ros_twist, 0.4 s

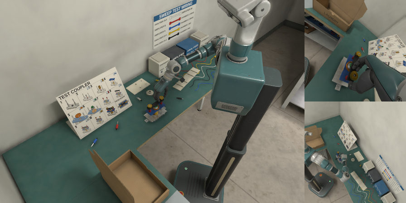R 390 -199 132, -1 -2 -100, 59 81 -2, 39, tips 15 20 124, 24 74 126, 7 74 125, -10 40 66, -21 39 59. Base. Camera 167 746 1113, 20 -66 -72, -96 -29 0

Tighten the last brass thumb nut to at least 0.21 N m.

twist: {linear: {x: -0.001, y: -0.003, z: 0.004}, angular: {x: 0.02, y: -0.01, z: 1.63}}
gripper: {position: 0.039}
thumb: {thumb_x: 0.000, thumb_y: 0.000, thumb_z: 0.000}
index: {index_x: 0.000, index_y: 0.000, index_z: 0.000}
middle: {middle_x: 0.000, middle_y: 0.000, middle_z: 0.000}
ring: {ring_x: 0.000, ring_y: 0.000, ring_z: 0.000}
little: {little_x: 0.000, little_y: 0.000, little_z: 0.000}
cmd_vel: {linear: {x: 0.000, y: 0.000}, angular: {z: 0.000}}
